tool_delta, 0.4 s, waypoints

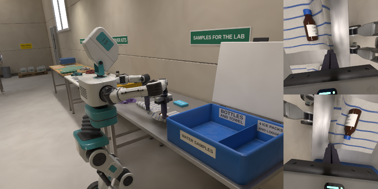R 128 593 1399, 2 100 1, 85 -2 53, 3. L 10 591 1593, 2 100 1, -85 2 -52, 2. Base. Camera 687, -2 28 96, 100 7 0

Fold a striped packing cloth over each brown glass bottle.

R499535482502501500497 L501464481497500500498 B500500500
